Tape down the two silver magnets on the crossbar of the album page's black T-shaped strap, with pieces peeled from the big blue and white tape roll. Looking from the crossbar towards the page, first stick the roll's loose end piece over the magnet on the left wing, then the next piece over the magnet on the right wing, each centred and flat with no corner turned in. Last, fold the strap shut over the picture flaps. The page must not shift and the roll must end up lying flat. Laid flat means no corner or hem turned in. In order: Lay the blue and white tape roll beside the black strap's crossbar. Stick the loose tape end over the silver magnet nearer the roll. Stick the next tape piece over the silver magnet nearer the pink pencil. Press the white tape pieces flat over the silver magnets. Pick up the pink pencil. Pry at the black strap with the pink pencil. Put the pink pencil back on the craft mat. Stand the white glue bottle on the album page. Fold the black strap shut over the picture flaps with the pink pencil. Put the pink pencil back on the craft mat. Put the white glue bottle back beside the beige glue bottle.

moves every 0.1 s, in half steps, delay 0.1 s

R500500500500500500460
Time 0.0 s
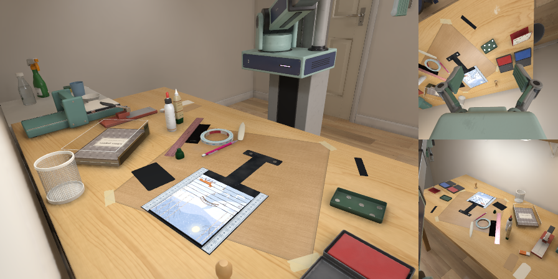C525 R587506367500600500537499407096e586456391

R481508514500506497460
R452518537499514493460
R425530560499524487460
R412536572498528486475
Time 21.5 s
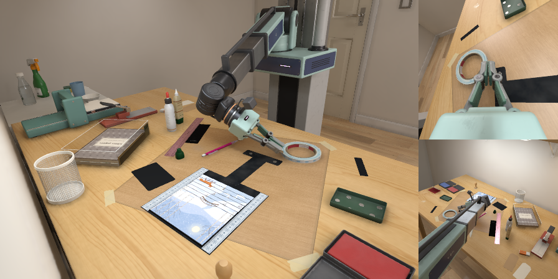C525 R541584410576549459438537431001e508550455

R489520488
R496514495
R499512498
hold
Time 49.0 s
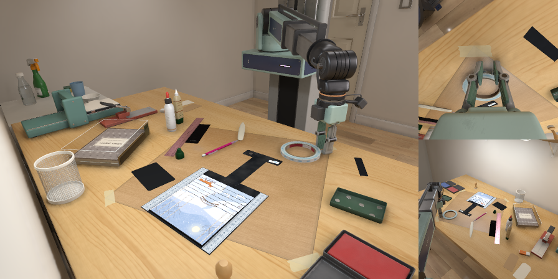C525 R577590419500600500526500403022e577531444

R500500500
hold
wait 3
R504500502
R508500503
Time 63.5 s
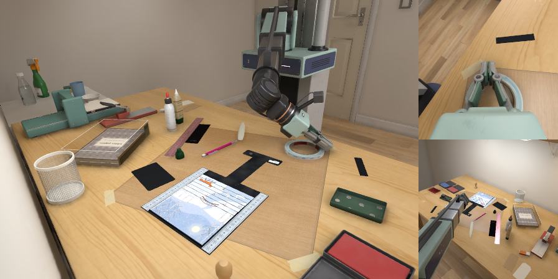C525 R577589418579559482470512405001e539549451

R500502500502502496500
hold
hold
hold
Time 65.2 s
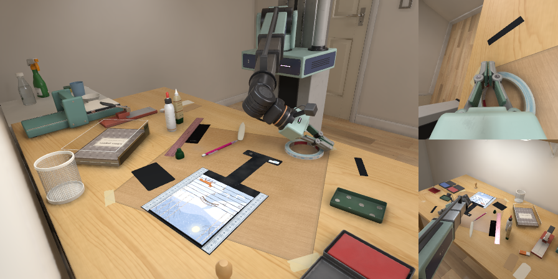C525 R577588416582555481449552431001e537551449

R499510496536524495500
R499510496536524495500
R499510496536524495500
R499510496539524495500
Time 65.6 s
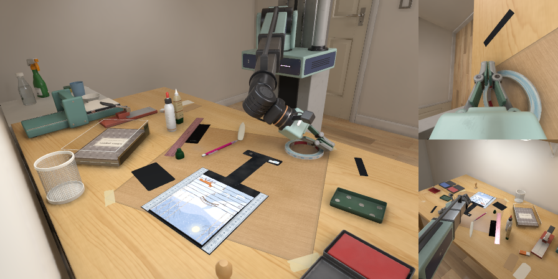C525 R577588415581555481444566450001e537550448

R500510497539524495500
R500510497537524494500
R500510497536524495500
R499510496536524495500
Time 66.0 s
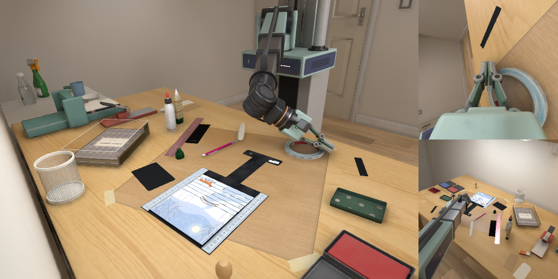C525 R577588414581556481441576473001e537550447

R499510496536524495500
R499508496536524495500
R500508497534522497500
R500508497524516497500
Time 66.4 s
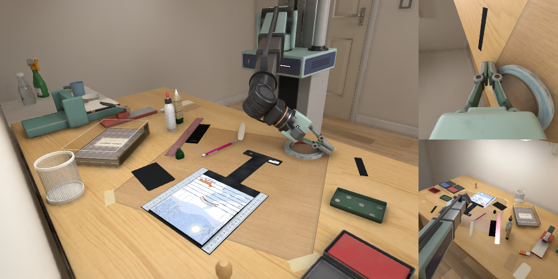C525 R576588413581556481442582496001e537550447

hold
R501506502506504500500
hold
hold
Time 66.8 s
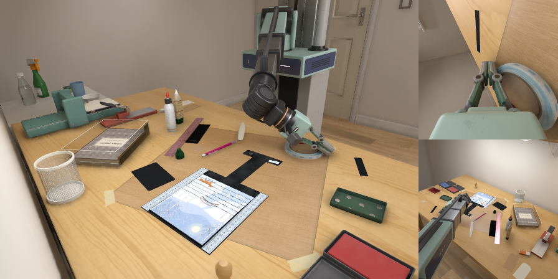C525 R576589413580557482444582509001e537550446

hold
R501502502
R501484502
R496464501501496504500
R466456503492478518500
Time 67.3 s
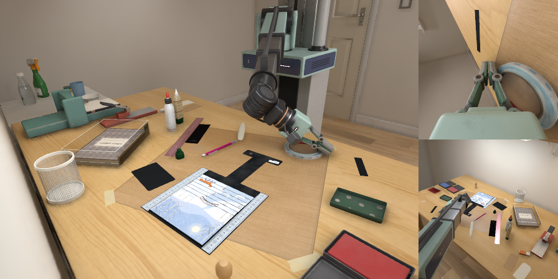C525 R576588413580557482444582509001e537550446

R430462505483458536500
R402476509479442545500
R392482510480434550500
R387490511484432549500
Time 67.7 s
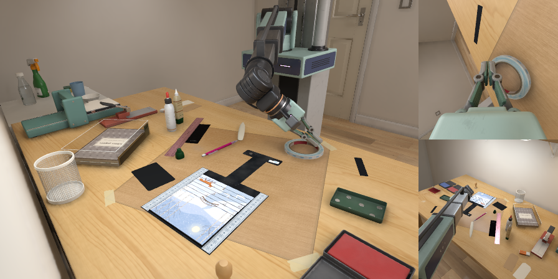C525 R565582414571570493430570488001e533539442

R387498511487430546500
R384508511493430543500
R384514511499428541500
R384522511503430537500
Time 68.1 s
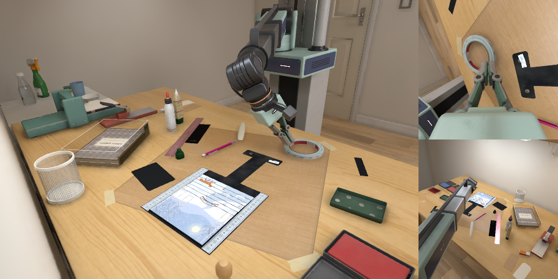C525 R546582416549586512426549454001e527530434

R392526510506434534500
R422520508505454524500
R459512504505474514500
hold
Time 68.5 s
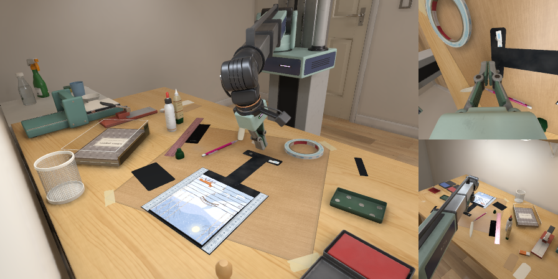C525 R530585417527592527437538432001e523530426

hold
hold
R500500500
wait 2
R497502500499500493500
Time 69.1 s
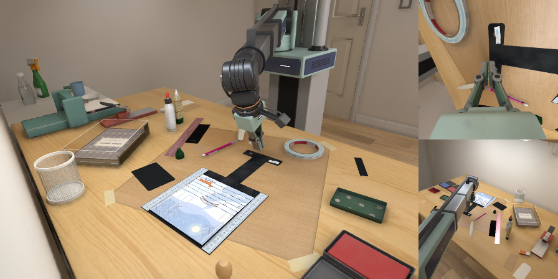C525 R529585417525593528438538431001e523530425

R494506500500498482500
R492510499501498470500
R490512498499498466500
R492512497499498472500
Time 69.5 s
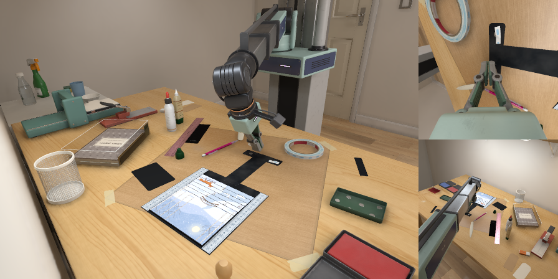C525 R529586417534589529443544430001e519532424

R496510498500500482500
R499510498
R500510500
hold
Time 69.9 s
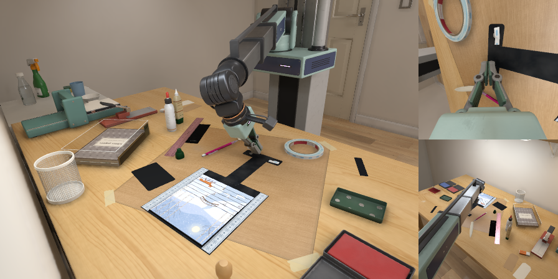C525 R528588417543585529448550430001e512536423

R500504500
hold
hold
R498500501498500489500
R497498503496500474500
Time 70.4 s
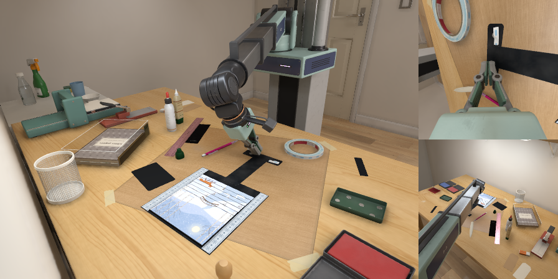C525 R528589417544585529448550430001e512537423

R494496502495500464500
R493496504495500461500
R496498501496500471500
hold
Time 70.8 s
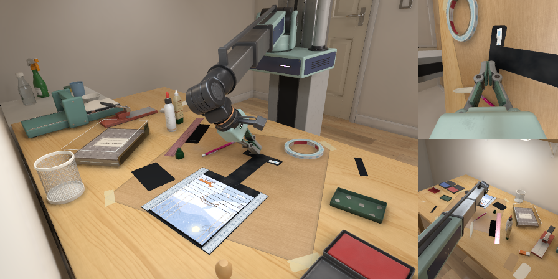C525 R527588417559576527458557429001e505540424

R500502500
hold
R500502500
hold
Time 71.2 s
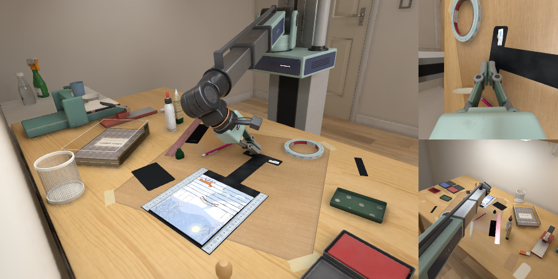C525 R527588417562574526461558429001e502542425

hold
R500500500500500500512
hold
hold
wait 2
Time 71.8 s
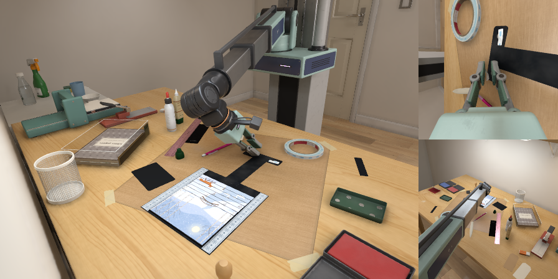C525 R527588417562574526461558429013e502542425

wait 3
R497500497
R496500495
R495500494
R495500494
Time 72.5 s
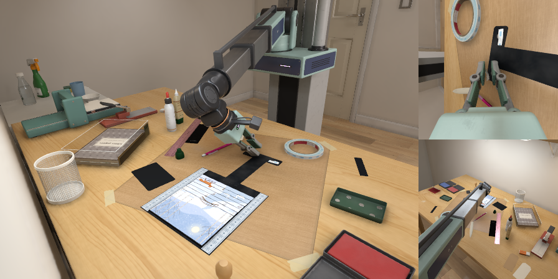C525 R527588417562574526461558429013e502542424

hold
R497500497
hold
hold
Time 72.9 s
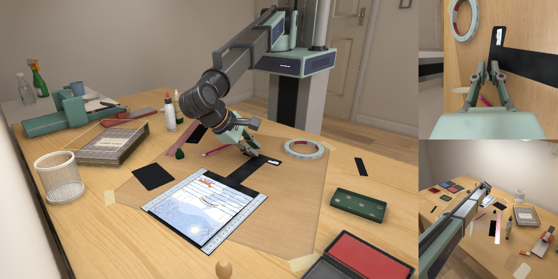C525 R526588416562574526461558429013e501542424

hold
R500498500
hold
R503496503495500494500
R502496506488500489500
R502498509483500483500
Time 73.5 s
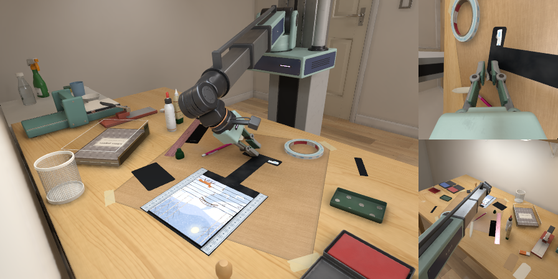C525 R526588416563573525462558428013e501542424

R502498509481500482500
R502502506
R503502503493500492500
hold
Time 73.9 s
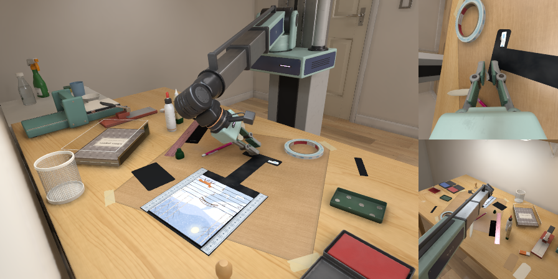C525 R526588418569569519467554423013e498544429

hold
hold
R498500501497500497500
R497500500496500495500
R497500500495500494500
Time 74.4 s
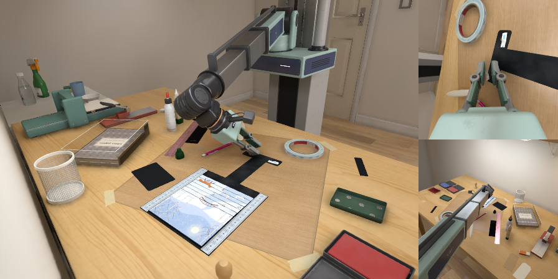C525 R527588418571569518468554422013e498544429

R496500498495500494500
R496500498495500494500
R495500497495500494500
R497500497496500495500
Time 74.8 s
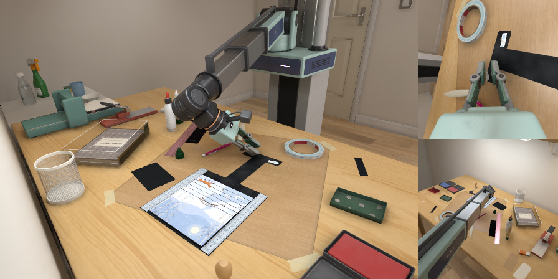C525 R526588418573567516470552421013e496545430

hold
hold
hold
hold
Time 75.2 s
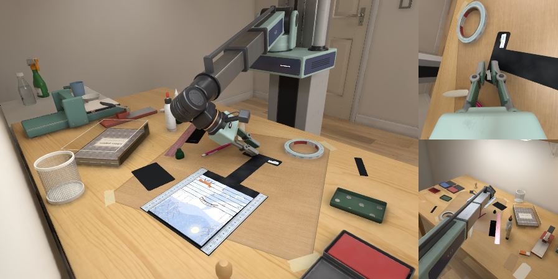C525 R526588417574566515470552420013e495546430

hold
hold
hold
hold
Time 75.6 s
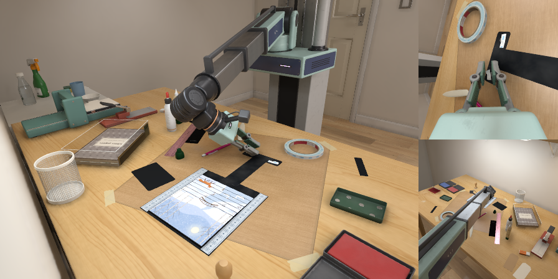C525 R526588417574566515470552420013e495546430

hold
hold
hold
hold
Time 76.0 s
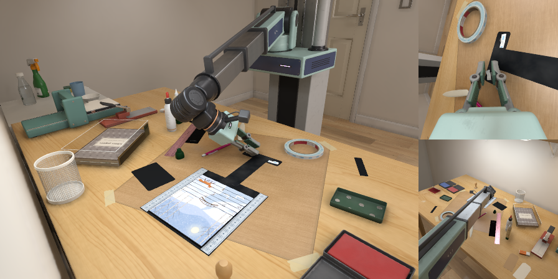C525 R526588417574566515470552420013e495546430

hold
hold
hold
hold
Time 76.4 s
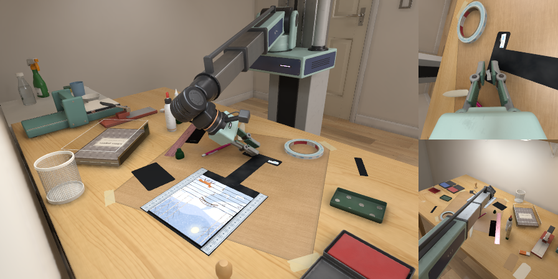C525 R526588417574566515470552420013e495546430

hold
hold
hold
hold
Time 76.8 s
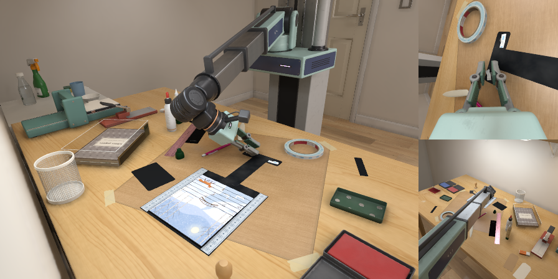C525 R526588417574566515470552420013e495546430

hold
hold
hold
R499498498
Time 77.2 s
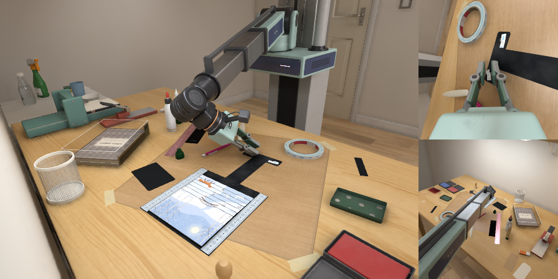C525 R526588417574566515470552420013e495546430

hold
R499496498
hold
hold
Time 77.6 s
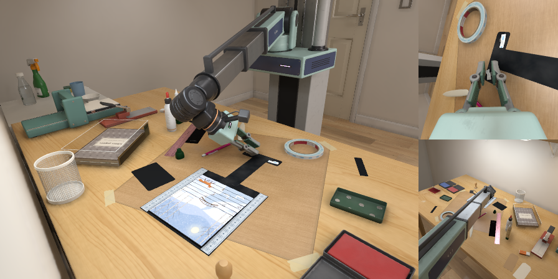C525 R526588417574566515470552420013e495546430

hold
hold
R498496501501504510500
R497494503501508523500
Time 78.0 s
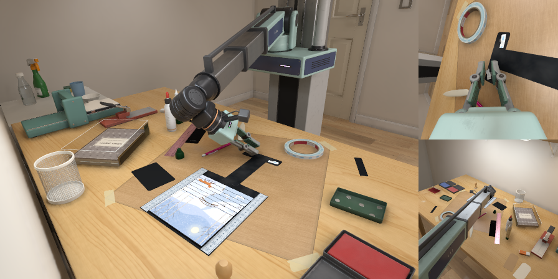C525 R526587417574566515470552420013e495546430

R498492504502508536500
R498492504500506543500
R497492505498496547500
R497492505497486548500
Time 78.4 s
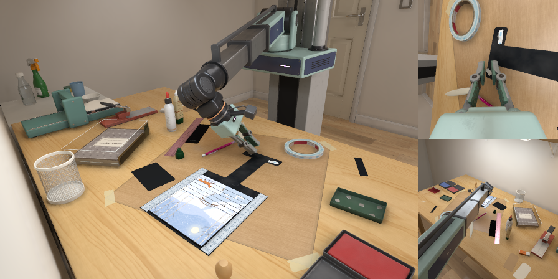C525 R525586418560579513458545422013e500539432

R495494507494474548500
R498496507491466545500
R498498507492460539500
R498498507492456533500
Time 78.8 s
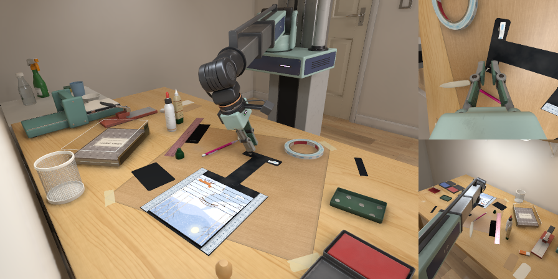C525 R525585419535592516459531414013e512531432

R498500507492456528500
R500500506494454524500
R500500506497452521500
R500502506499452520500
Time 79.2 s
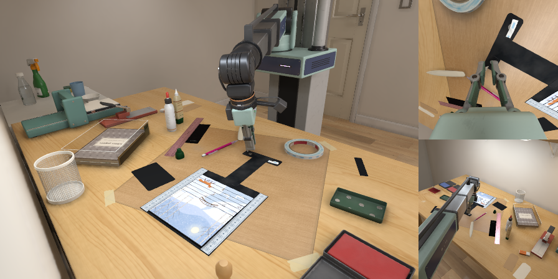C525 R524585420515597519479522405013e523528432

R500502506499452517500
R501500507501452513500
R501500504499452508500
R501500504501452504500
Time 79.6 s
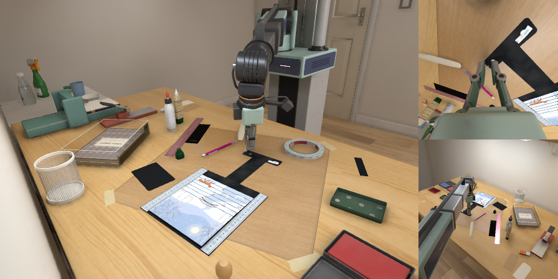C525 R524585421501598521504521402013e531527433

R501500504498452501500
R501500504500452500500
R501500504500452500500
R500500503500454500500
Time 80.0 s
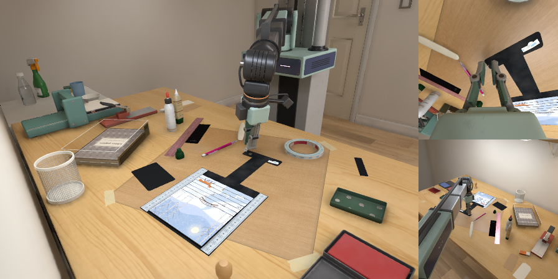C525 R524585422494598520530521407013e534527434

R501500502500468500500
R501500502500482500500
hold
hold
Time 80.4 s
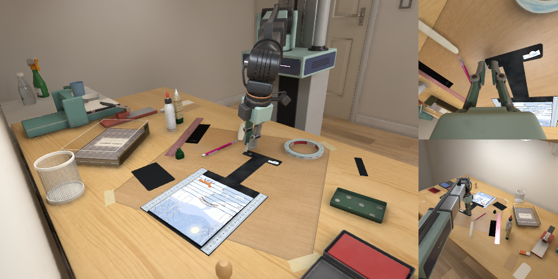C525 R525585422490598519546521414013e537527435

hold
R501500502510500505500
R500502503521500511500
R501502504529500515500
R501502504531500518500
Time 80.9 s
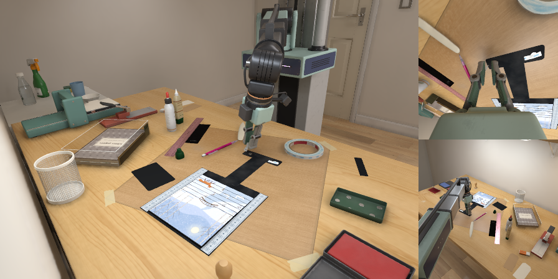C525 R525585422488597523546526415013e538528433

R501502504531500518500
R501502504531500518500
R501502502
hold
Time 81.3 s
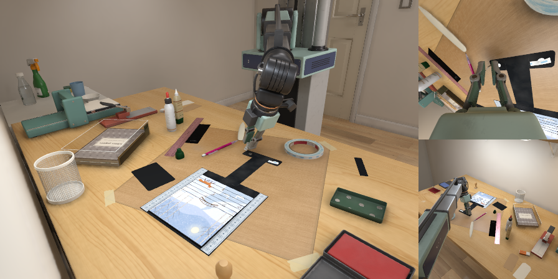C525 R525586423479589539543545422013e542532425

R500500500504500502500
hold
hold
hold
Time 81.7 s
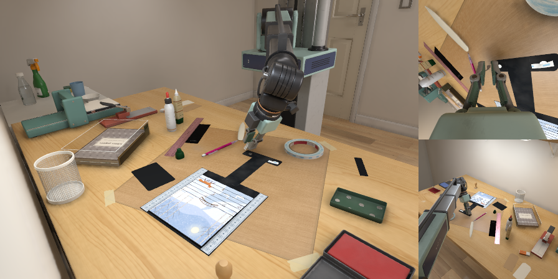C525 R525586423476587544542550424013e544534422

hold
hold
hold
hold
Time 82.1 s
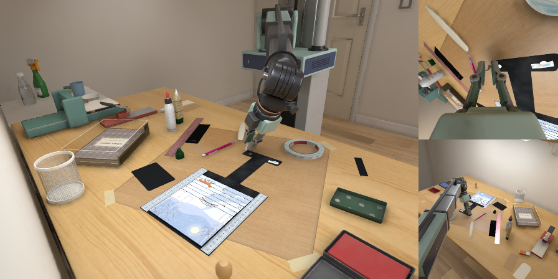C525 R525586423476587544542550424013e543534422

hold
hold
hold
hold
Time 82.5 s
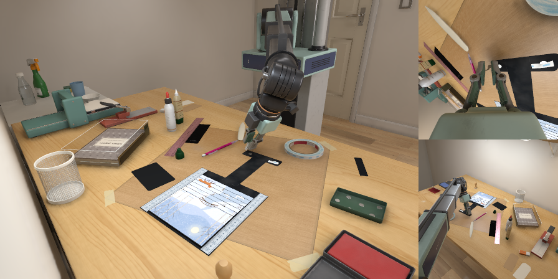C525 R525586423476587544542550424013e543534422

hold
hold
hold
hold
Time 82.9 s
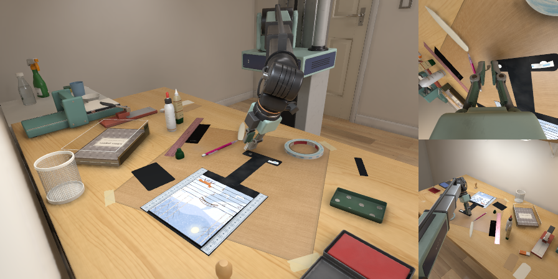C525 R525586423476587544542550424013e543534422

hold
hold
hold
hold
